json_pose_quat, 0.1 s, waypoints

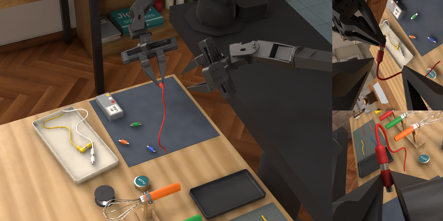R 431 -63 971, -1 83 -56, 98 -12 -19, 10. L 384 0 1012, 65 -47 -60, -23 63 -74, 36. Camera 855 951 1876, -30 -68 -67, -93 38 3
{"right": {"position": [0.431, -0.063, 0.971], "rotation": [0.369, -0.689, -0.552, -0.291], "gripper": 0.010}, "left": {"position": [0.384, 0.000, 1.012], "rotation": [0.276, -0.249, 0.859, -0.352], "gripper": 0.036}}

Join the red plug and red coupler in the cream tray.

{"right": {"position": [0.480, -0.081, 0.976], "rotation": [0.280, -0.648, -0.627, -0.329], "gripper": 0.005}, "left": {"position": [0.358, 0.015, 1.037], "rotation": [0.272, -0.236, 0.858, -0.367]}}
